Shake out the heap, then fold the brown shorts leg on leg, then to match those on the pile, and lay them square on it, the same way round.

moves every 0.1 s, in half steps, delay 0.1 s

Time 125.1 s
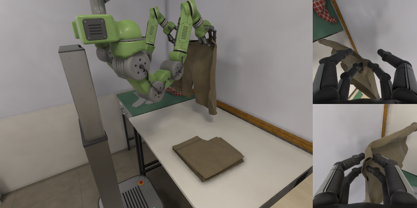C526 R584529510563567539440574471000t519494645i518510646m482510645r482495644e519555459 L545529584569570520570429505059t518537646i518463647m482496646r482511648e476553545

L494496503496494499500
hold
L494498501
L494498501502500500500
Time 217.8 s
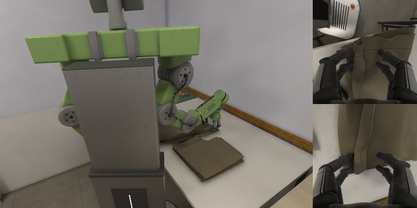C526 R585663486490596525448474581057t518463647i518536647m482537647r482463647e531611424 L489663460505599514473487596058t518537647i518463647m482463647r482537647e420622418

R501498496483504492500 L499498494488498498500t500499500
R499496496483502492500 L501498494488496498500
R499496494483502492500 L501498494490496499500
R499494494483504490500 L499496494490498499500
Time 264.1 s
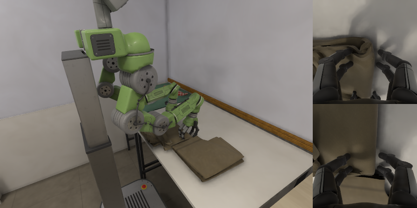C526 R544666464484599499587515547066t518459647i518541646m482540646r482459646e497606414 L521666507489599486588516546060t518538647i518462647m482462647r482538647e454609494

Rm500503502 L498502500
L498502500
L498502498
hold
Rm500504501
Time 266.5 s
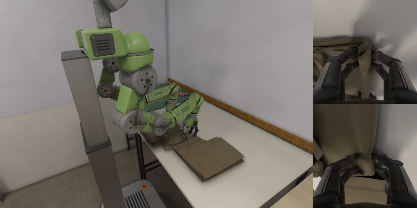C526 R544666464484599499587515547025t518480647i518521647m482531646r482476647e497606414 L521667507489599486588516546023t518517647i518478648m482479647r482520647e454609494

Rt500506500i500494500m500496501r500506500 Lt500494499
Rt500506500i500494500m500496501r500506500 Lt500494499m500502499r500493499
Rt500508499i500494499m500496500r500507499 L498502500t500494499i500502499m500501499r500498499
Rt500503499i500493499m500495500r500508499 Lt500494500
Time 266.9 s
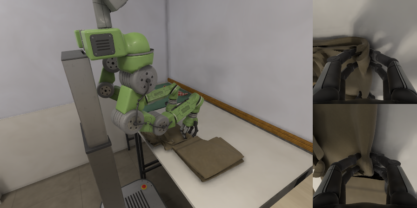C526 R544666465483599499587515547016t518485648i518517647m482528647r482479648e497606414 L521667507489598486588516546018t518512647i518478647m482481647r482517648e454609494

Ri500493499m500495500 L498504498
Ri500493499m500495500r500503499 Lt500494500i500502500m500501500
Ri500497499m500495500r500502499 Lt500493499
Rm500495500 Lt500492499r500499500
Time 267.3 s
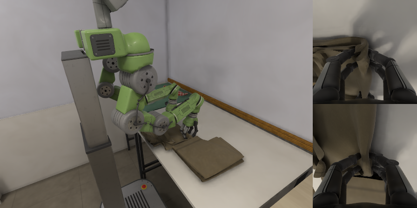C526 R544666465483599499587516547013t518485648i518515648m482524647r482481648e497606414 L521667507489599486588516546015t518508648i518477647m482480647r482518647e454609494

Rm500494500 Lt500488494i500517494m500516494r500485494
Rm500494500 Lt500479487i500532486m500531486r500470486
Rm500494499r500502499 Lt500473482i500541478m500539478r500462478
Rm500493499 L496506499t500476484i500537480m500534481r500469482
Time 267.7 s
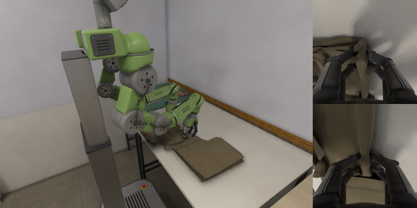C526 R544666465483599499587516547014t518485648i518515647m482521647r482480647e497606414 L521666507489599486588516546004t518502646i518482646m482486645r482509644e454609494

Rm500493499
Rr500501499 L498504498r500472483
Rm500493499r500501500
Rr500501500
R496508497m500493499r500501500
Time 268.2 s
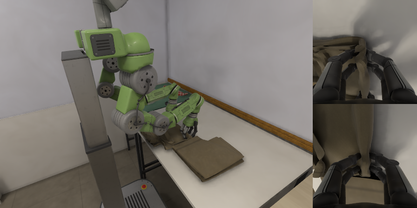C526 R544666465483599499587516547014t518485648i518515647m482517647r482479647e497606414 L521666507489598486588516545002t518501646i518483645m482486644r482507643e454609494

Rm500493499
R496506497m500493499 L498504500
Rm500495499
Rt500513495i500484493m500484493r500515495
Rt500522489i500470484m500470484r500529487
Rt500529484i500462476m500462475r500537479
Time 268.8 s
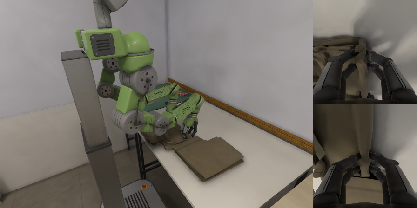C526 R544666465483599499587516547008t518488647i518512646m482510646r482484645e497606414 L521666507489598486588516545002t518501646i518483645m482486644r482507643e454609494

Ri500465478m500468479r500532482
Rm500470481
hold
R498506496
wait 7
R498506496
hold
hold
hold
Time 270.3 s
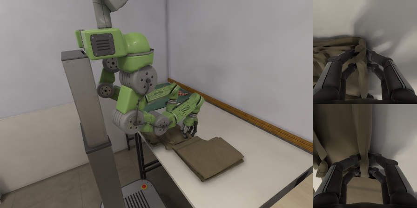C526 R544666465483599499587516547005t518489646i518510645m482506644r482487644e497606414 L521666507489598486588516545002t518501646i518483645m482486644r482507643e454609494

hold
hold
R498504496
hold
R498506496
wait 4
R496498497502500498500 L496494499502498498500
R491488495501500496500 L494486499503498496500
R491480495503500494500 L492478499505500493500
R489474495505500491500 L494470499505500491500
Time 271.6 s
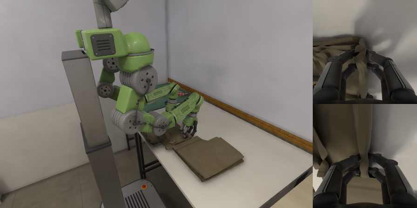C526 R544665464484599500587515547005t518489646i518510645m482506644r482487644e496606413 L521665507490599487587515546002t518501646i518483645m482486644r482507643e452609493

R489466495505500489500 L492464497505500489500m500533481
R489464495505502489500 L492462497507500489500
R489460495506502487500 L492460499507500489500
R487458496506500487500 L492458499506498487500
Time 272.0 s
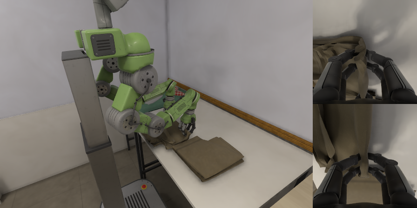C526 R542658464492600504588506547005t518489646i518510645m482507644r482487644e491605409 L519658507498600491588506547002t518501646i518483645m482487645r482507643e447608492

R487458496506500487500 L490458499506498487500
R488458498506500485500m500469480 L490456499508500485500
R488458498508500485500 L488456498508500485500
R487458496508502487500e479504479 L488456498508500487500
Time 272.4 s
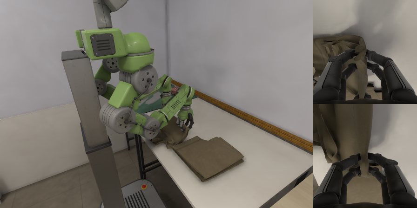C526 R540650463501600508588495546005t518489646i518510645m482507644r482488644e485603404 L518650507507600496588496547002t518501646i518483645m482487645r482507643e441607490

R489460495506502487500 L490458497508500487500
R490462497506500487500 L490460497506498487500
R490464499506500487500 L490464499506498487500
R492468499506500487500 L492468499506500487500r500471482
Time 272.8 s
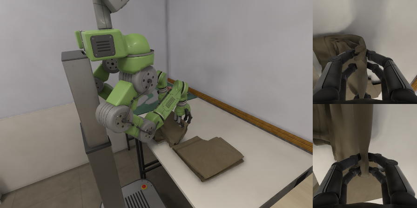C526 R538640463513598515587482545004t518489646i518510645m482507644r482488644e481603399 L516639506520598502586481547002t518501646i518483645m482487644r482507644e434607488

R492470499505500489500 L492470499505500489500
R494474497505500491500e493506489 L492474499505500491500e492496499
R496480499505500491500e495510493 L494478499505500493500e484494498
R496484499503502494500 L494484499503500494500e486496498
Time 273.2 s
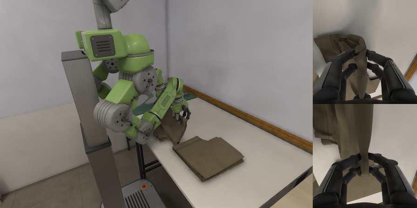C526 R536633463521596519585472544004t518490646i518510645m482507645r482488644e479604396 L515633506528596506584472546002t518501646i518484645m482487644r482507644e430607487

R496490499 L496490499
hold
R500500500
hold
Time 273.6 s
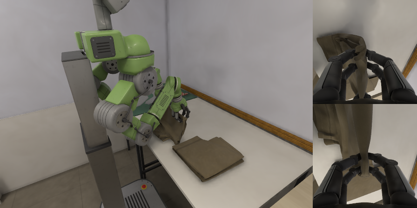C526 R536631463524595521585469543004t518490646i518510645m482507645r482488644e478604395 L514630506530595508584469546002t518501646i518484645m482487644r482507644e428606487

hold
hold
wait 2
R498496498 L498496500
R500488500e500494500 L498490500e498490498
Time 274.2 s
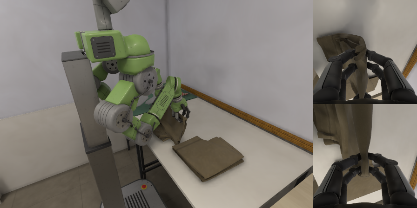C526 R536631463524595520585470543004t518490646i518510645m482507645r482488644e478604395 L514630506530595508584470546002t518501646i518484645m482487644r482507644e428606487

R500476500e502484502 L500476500e500480500
R498466498e500474502 L500466500e502474500
R498466498e500472502 L498464500e500472500
R500470498e500472502 L498468500e500472500
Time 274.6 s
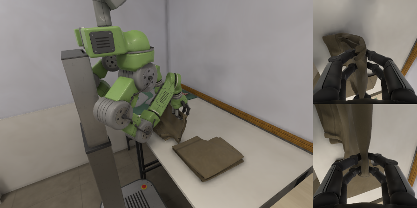C526 R536625463524595521585469543004t518490646i518510645m482507645r482488644e479601395 L514625506530595508584470546002t518501646i518484645m482487644r482507644e429602487

R500472500e498472498 L498472500e498474500
R498472500e500472500 L500472500e498472500
R498472498e498474498 L500472500e498472500
R500472498e498474498 L498472498e498474498
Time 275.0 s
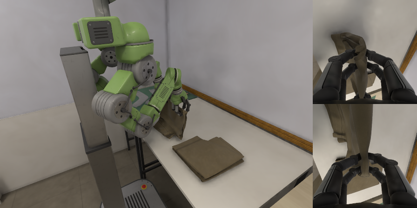C526 R536619463524595520585470543004t518490646i518510645m482507645r482488644e479595395 L514619506530595508584470546002t518501646i518484645m482487644r482507644e429596487

R500472498e498474498 L498472498e498474498
R498470498e500474500 L498470500e498472500
R498470498e500472500 L498470500e500472500
R500472500e498472498 L498472500e498474500
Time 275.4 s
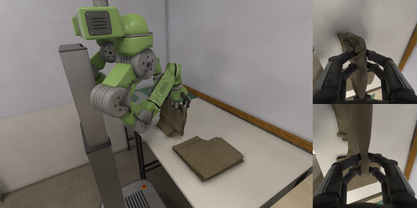C526 R536613463524595521585470543004t518490646i518510645m482507645r482488644e479589395 L514613506530595508584470546002t518501646i518484645m482487644r482507644e429590487

R500474500e498474498 L500474500e498474500
R498472498e500474498 L500470500e498474500
R498470498e500474500 L498470498e498472500
R500472498e500472500 L498470498e498474500
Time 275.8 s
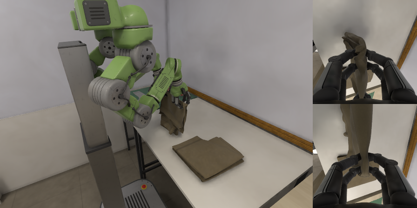C526 R536608463524595520585470543004t518490646i518510645m482507645r482488644e479583395 L514607506530595508584470546002t518501646i518484645m482487644r482507644e429584487

R500474498e498474498 L498474500e498474500
R498472498e500474498 L498472500e498474500
R498472500e500474500 L498472500e498474500
R500476500e498476498 L498476500e498476500
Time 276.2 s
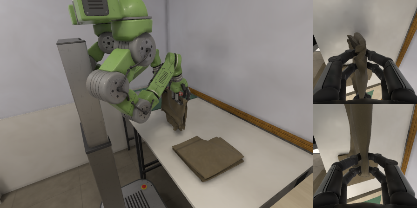C526 R536601463524595521585469543004t518490646i518510645m482507645r482488644e479577395 L514601506530595508584470546002t518501646i518484645m482487644r482507644e429578487

Re498482496 L498488498e496482499
R498496498
hold
L500496500
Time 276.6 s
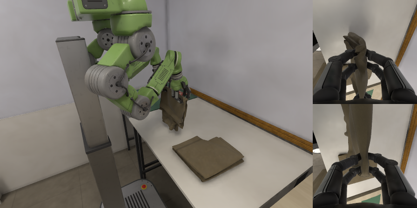C526 R536599463524595520585470543004t518490646i518510645m482507645r482488644e478573395 L514599506530595508584470546002t518501646i518484645m482487644r482507644e428574487

hold
hold
hold
hold
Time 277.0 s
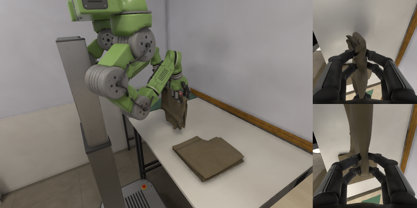C526 R536599463524595520585470543004t518490646i518510645m482507645r482488644e478573395 L514599506530595508584470546002t518501646i518484645m482487644r482507644e428574487

hold
hold
hold
hold
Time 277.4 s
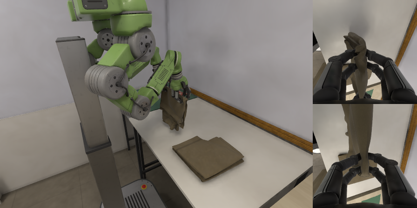C526 R536599463524595520585470543004t518490646i518510645m482507645r482488644e478573395 L514598506530595508584470546002t518501646i518484645m482487644r482507644e428574487

hold
hold
hold
hold
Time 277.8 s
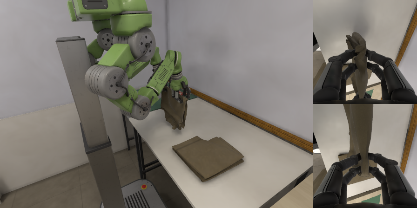C526 R536599463524595520585470543004t518490646i518510645m482507645r482488644e478573395 L514598506530595508584470546002t518501646i518484645m482487644r482507644e428574487

hold
hold
hold
hold
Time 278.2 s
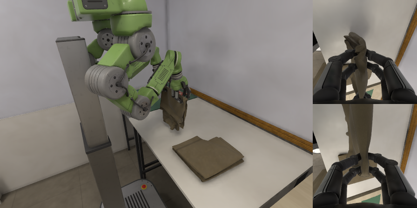C526 R536599463524595520585470543004t518490646i518510645m482507645r482488644e478573395 L514598506530595508584470546002t518501646i518484645m482487644r482507644e428574487

hold
hold
hold
hold
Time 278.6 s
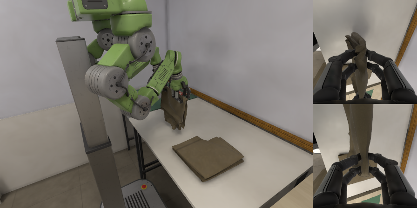C526 R536599463524595520585470543004t518490646i518510645m482507645r482488644e478573395 L514598506530595508584470546002t518501646i518484645m482487644r482507644e428574487

hold
hold
hold
hold
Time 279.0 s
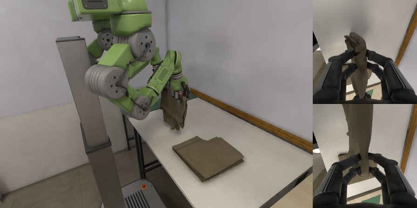C526 R536599463524595520585470543004t518490646i518510645m482507645r482488644e478573395 L514598506530595508584470546002t518501646i518484645m482487644r482507644e428574487

hold
hold
hold
hold
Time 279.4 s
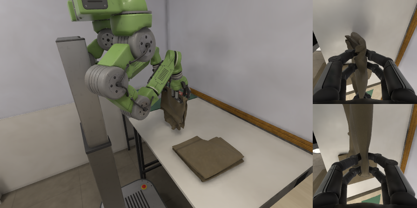C526 R536599463524595520585470543004t518490646i518510645m482507645r482488644e478573395 L514598506530595508584470546002t518501646i518484645m482487644r482507644e428574487

hold
R508498503500496498500 L500498500500496500500
R517498508500490498500 L502498502498490498500
R522498511500488498500 L505500505498488498500
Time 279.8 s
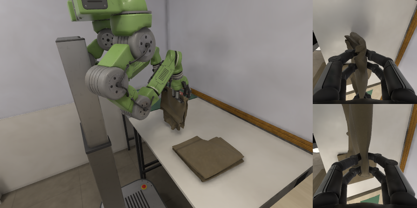C526 R537599464524595521584469545004t518490646i518510645m482507645r482488644e479573396 L514598506530595508583470548002t518501646i518484645m482487644r482507644e429574487

R524498515499488496500 L507500505498488498500
R526498517499486496500 L507498505496486501500
R529496518501486496500t500525486 L507498505496486501500
R531496520501484496500 L507498505496484499500e506494501
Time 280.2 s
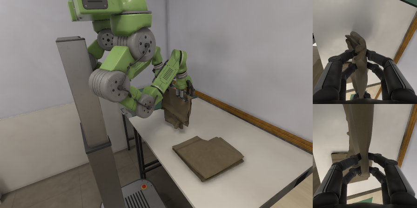C526 R542599467523595522579468552004t518490646i518510645m482507645r482488644e482574400 L516599508530595508578471555002t518501646i518484645m482487644r482507644e431575487

R531496520499482496500 L505498505496482499500
R531498524499482496500 L505498505494482499500
R532498526501482494500 L507498505494482499500
R532496530501480494500 L507496507494480499500
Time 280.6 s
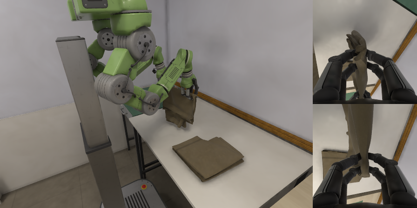C526 R550599473522594526570466563004t519490646i518510645m482507645r482488643e488574406 L518599509529595508569473567002t518501646i518484645m482487644r482507644e433574488

R532496532501478494500 L505498507494478499500
R533498534501478494500 L505498507494478499500
R531498536499478496500r500529484 L505498507494478499500
R527496539499476494500 L505496507494476497500
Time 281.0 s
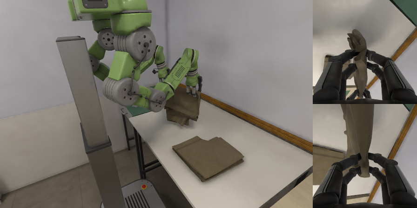C526 R558599481521593529557464574004t519490646i518510645m482507645r482488643e494574412 L520599511528596508557476579002t518501646i518484645m482487645r482507644e436575488

R527496541501476494500 L503496510494476497500
R526498543501476494500 L501496510492476499500
R524498545501476494500 L501498510492476499500
R520496548501474494500 L501498510494476499500
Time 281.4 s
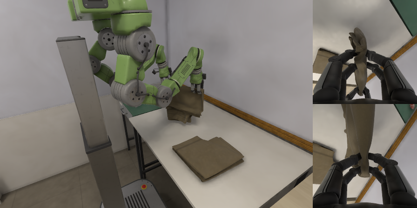C526 R564599491518593533541463583004t519490646i518510645m482507645r482489643e502573420 L521598513528596508541480589002t518501646i518484645m482487645r482507644e438575489

R519496550501474494500 L502498512494474499500
R517498552501476494500 L500498512492474499500
R513498553501476494500 L500496514492476497500t501476484
R509496553501476494500 L498496514494476497500
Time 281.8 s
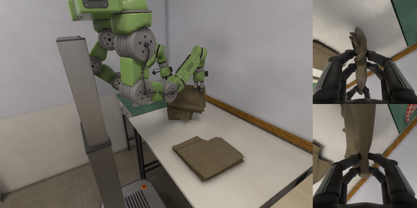C526 R568599502515592536524461589004t519490646i518510645m482507645r482489643e509571427 L522599516527596508523485596002t518501646i518484645m482487645r482507644e441576490

R505496556501476494500 L496496515494476499500
R503498556501476494500 L496498515494476499500
R501498554501476494500 L496498515494478499500
R497496555501476494500 L494496517494478499500
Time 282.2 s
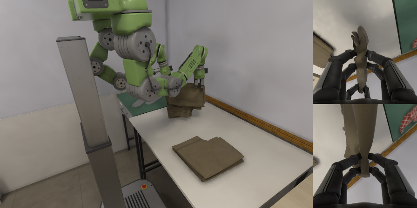C526 R570599515511592538505461592004t519490646i518510645m482507645r482489643e514568436 L521599520526596508505490599002t518501646i518484645m482487645r482507644e442577491

R495496555501478494500 L494496519494478499500
R493496555501480496500 L492496519494478499500
R491498554501480496500 L490496517494480497500
R489498552501480494500 L490498519494482497500
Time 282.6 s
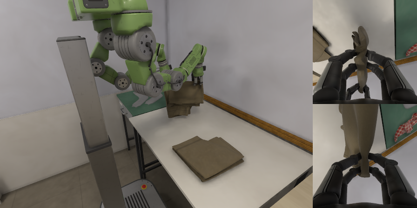C526 R569598528507591540489461591004t519490646i518510645m482507645r482489643e517564444 L520598524526596507489495599002t518501646i518484645m482487645r482507644e444577492

R486496548501482494500 L490498519496482499500
R484496548501482496500 L488496520496482501500
R486496546501484496500 L488496520496484499500
R486496544501486496500 L488498520496486499500
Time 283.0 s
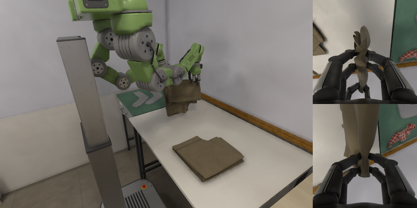C526 R566598540504591541475461589004t519490646i518510645m482507645r482489643e519559451 L519598529525596507476499597002t518501646i518484645m482487645r482507644e444577493

R483496543501486496500 L488498520496486499500
R483496539501488496500 L488496518496486499500
R483496537502490498500 L488496518498488500500
R484496534500490498500 L488496518498490500500
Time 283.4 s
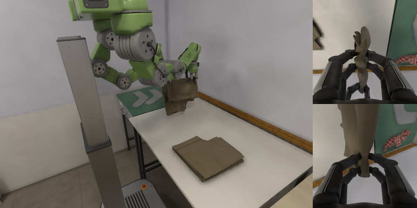C526 R562598549502591541466462586004t519490646i518510645m482507645r482489643e520554458 L516598534525597506466503594002t518501646i518484645m482487645r482507643e445577494

R484496530499490496500 L488496516498492498500
R485498526502492498500 L490496515498492498500
R487498524502494498500 L490496513500492500500
R487496522502494498500 L489496511500494500500
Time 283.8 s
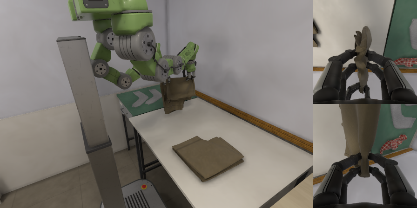C526 R559598557501591541460463584004t519490646i518510645m482507645r482489643e520550464 L514598539525597506460505592002t518501646i518484645m482487645r482507643e445577495

R488496516502494498500 L491498509498496500500
R493496507 L495498505
L496496499500498500500
hold
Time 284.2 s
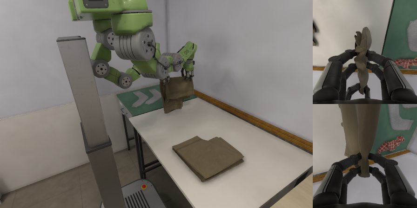C526 R557598560500591541457463582004t519490646i518510645m482507645r482489643e519547467 L513598541525597506458506591002t518501646i518484645m482487645r482507643e445577496

hold
R499498496
hold
hold
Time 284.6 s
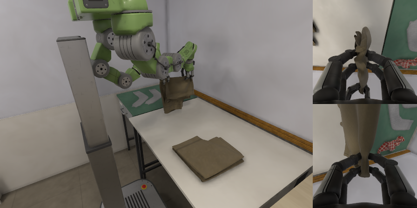C526 R557598560500591541457463582004t519490646i518510645m482507645r482489643e519547467 L513598541525597506458505590002t518501646i518484645m482487645r482507643e445576495

hold
hold
hold
hold
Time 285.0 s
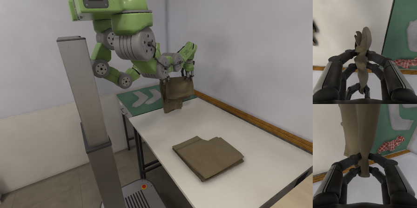C526 R557598560500591541457463582004t519490646i518510645m482507645r482489643e519547467 L513598541525597506458505590002t518501646i518484645m482487645r482507643e445576495

hold
hold
hold
hold
